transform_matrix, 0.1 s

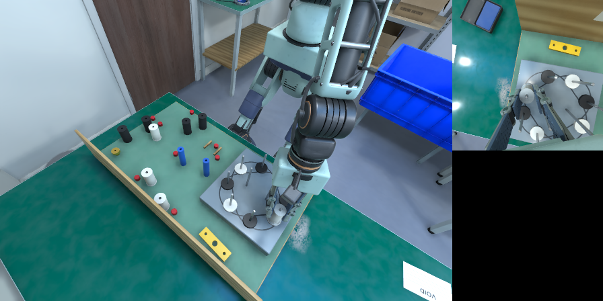R 515 241 92, 17 9 -98, 44 -90 -1, 29. Base. Camera 760 233 589, -49 -34 -80, -63 77 6
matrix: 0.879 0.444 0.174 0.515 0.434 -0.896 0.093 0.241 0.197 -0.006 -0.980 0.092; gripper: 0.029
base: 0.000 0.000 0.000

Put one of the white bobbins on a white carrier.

matrix: 0.879 0.444 0.175 0.515 0.434 -0.896 0.091 0.241 0.197 -0.004 -0.980 0.091; gripper: 0.045
